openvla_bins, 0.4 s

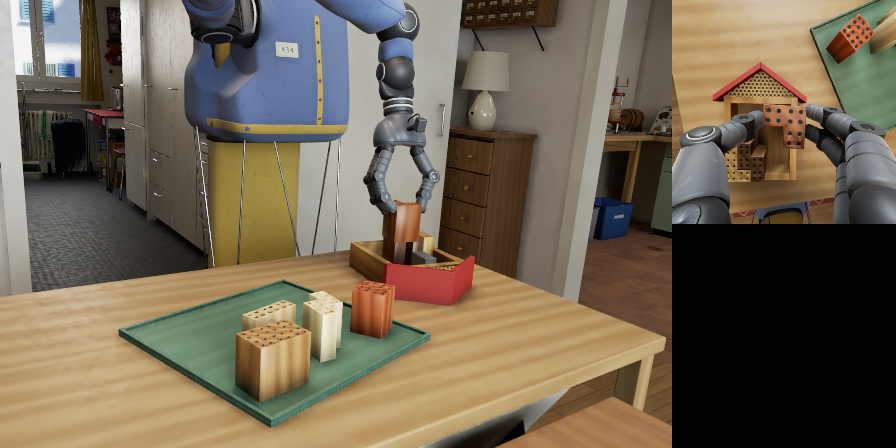R 136 -42 1147, 6 100 -6, -93 3 -38, 50, tips 0 -36 176, 15 36 178, -15 36 178. Camera 405, 5 -97 -24

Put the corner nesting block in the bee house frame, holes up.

134 135 133 129 122 127 59 128 128 128 128 128 128 128 128 128
